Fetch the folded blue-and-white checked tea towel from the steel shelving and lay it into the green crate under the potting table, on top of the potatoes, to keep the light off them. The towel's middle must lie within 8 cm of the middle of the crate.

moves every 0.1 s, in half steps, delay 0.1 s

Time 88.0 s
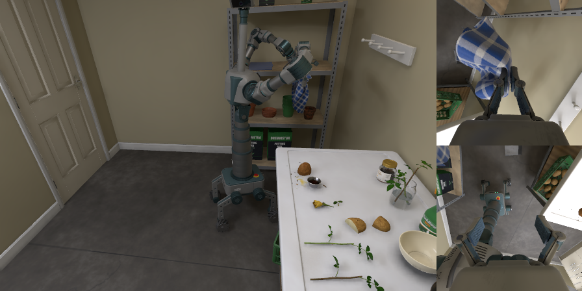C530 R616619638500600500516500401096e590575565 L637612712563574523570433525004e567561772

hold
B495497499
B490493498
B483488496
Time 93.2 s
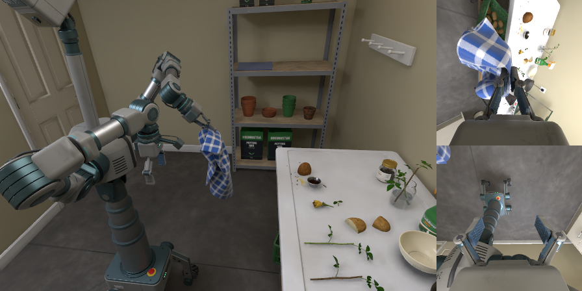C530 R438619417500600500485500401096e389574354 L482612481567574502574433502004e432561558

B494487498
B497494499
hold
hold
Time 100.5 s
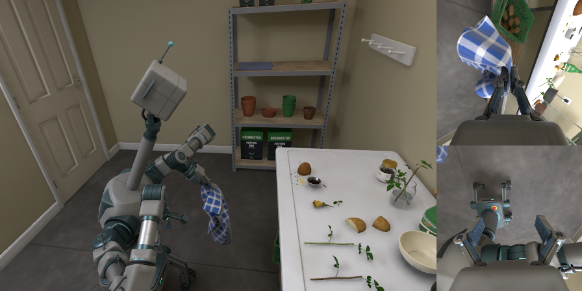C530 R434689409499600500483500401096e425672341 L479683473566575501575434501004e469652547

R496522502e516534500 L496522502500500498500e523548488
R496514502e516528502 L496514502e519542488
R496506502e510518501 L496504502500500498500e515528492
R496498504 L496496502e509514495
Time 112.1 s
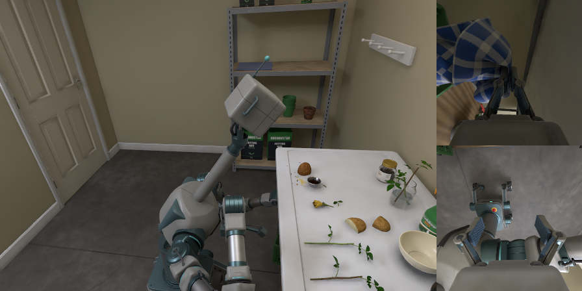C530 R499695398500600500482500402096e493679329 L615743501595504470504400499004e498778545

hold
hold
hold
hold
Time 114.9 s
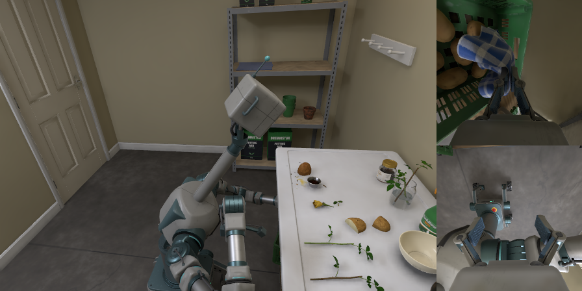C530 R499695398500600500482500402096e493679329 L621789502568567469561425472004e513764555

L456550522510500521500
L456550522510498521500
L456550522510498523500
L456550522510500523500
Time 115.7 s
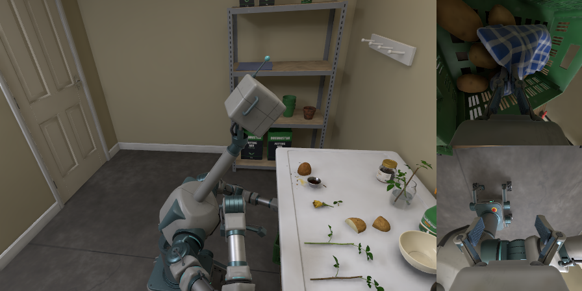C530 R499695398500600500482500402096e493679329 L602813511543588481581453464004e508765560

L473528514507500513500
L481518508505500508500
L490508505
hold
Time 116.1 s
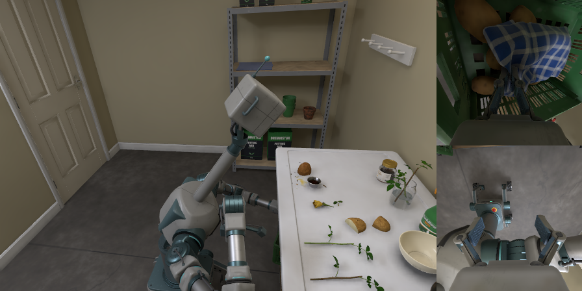C530 R499695398500600500482500402096e493679329 L597820514535592485585462463004e507765561

L498496500500500502500
hold
L500496500
hold
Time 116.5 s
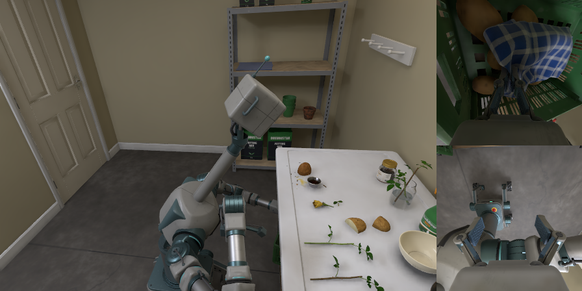C530 R499695398500600500482500402096e493679329 L597820514534593485585463463004e507765561

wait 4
L498496500
hold
hold
L498496500500500500540
L498496500500500500540
L500496500500500500540
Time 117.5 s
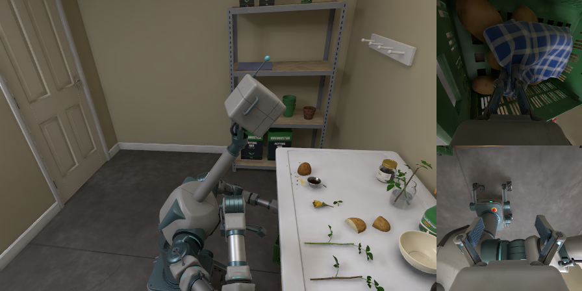C530 R499695398500600500482500402096e493679329 L597820514534593485585462463009e507765561

L500496500500500500540
L498496500500500500527
hold
hold
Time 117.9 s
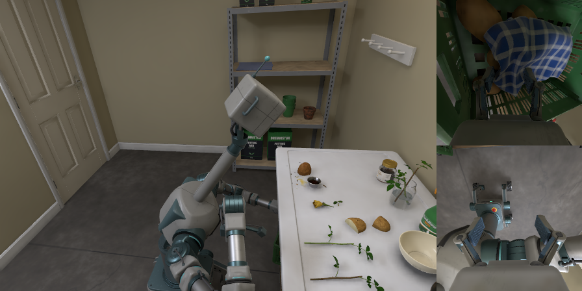C530 R499695398500600500482500402096e493679329 L597820514534593485585463463058e507765561

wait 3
L498494500
L496476502
L492450503
L488422505
L481404506500500498507e500478524
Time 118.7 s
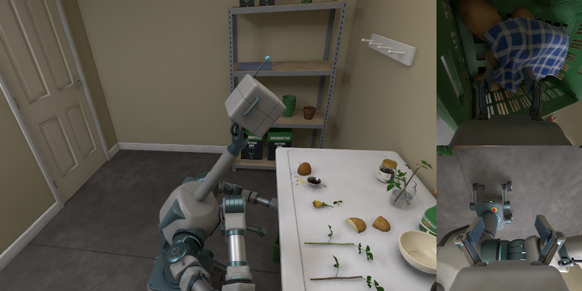C530 R499695398500600500482500402096e493679329 L596815514534593485585462463058e507763563

L472404498495502492500
L461416489489504483517
L455428484486506475500
L454436480485508471526
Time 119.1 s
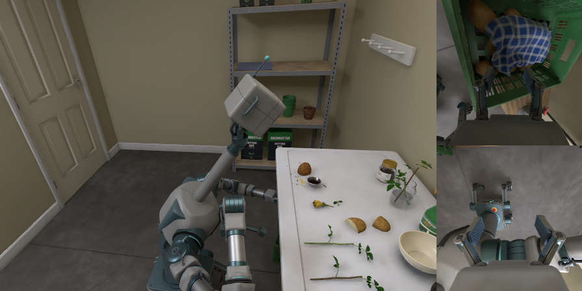C530 R499695398500600500482500402096e493679329 L590795514541589481581455463058e503758571

L452442476485508469500
L452442476483508468509e435494528
L456446478485508471500e438496521
L462452481486506475505
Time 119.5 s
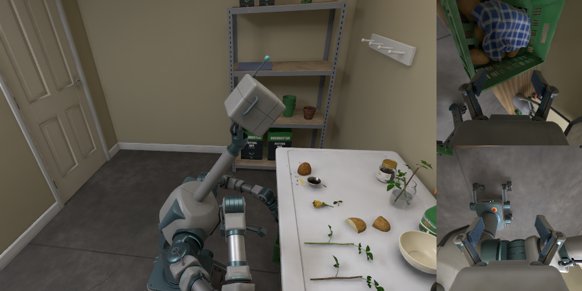C530 R499695398500600500482500402096e493679329 L580782510559575469567434466091e489755580

L469462485490504479500
L479474490493504485500
L491486493
L496494498498500498500
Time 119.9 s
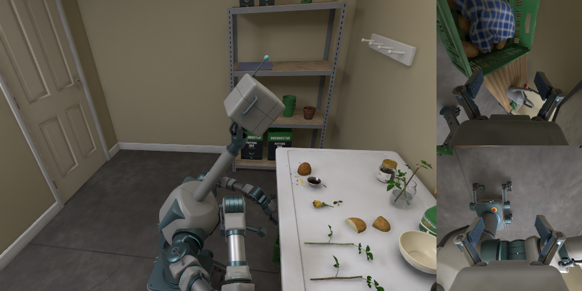C530 R499695398500600500482500402096e493679329 L573775507568562462554422469096e479753583

hold
hold
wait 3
L500498502
hold
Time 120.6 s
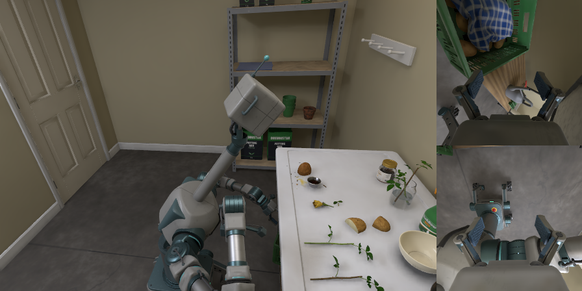C530 R499695398500600500482500402096e493679329 L573774507569562461554421470096e478754583

hold
hold
hold
hold
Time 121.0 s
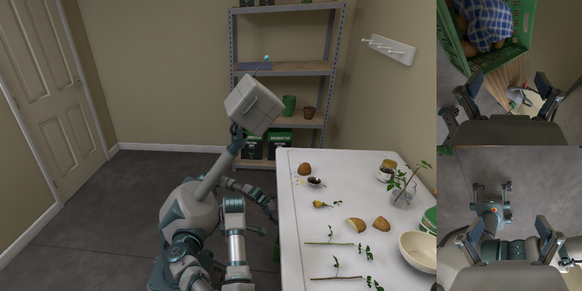C530 R499695398500600500482500402096e493679329 L573774507569562461554421470096e478754583

hold
hold
hold
hold
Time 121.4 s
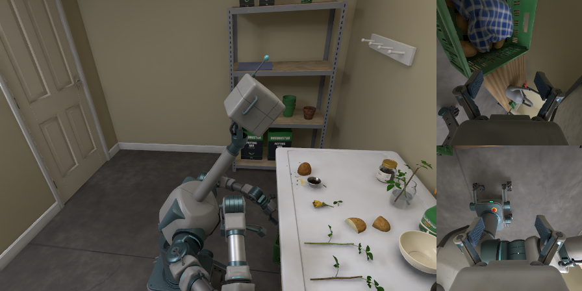C530 R499695398500600500482500402096e493679329 L573774507569562461554421470096e478754583

done
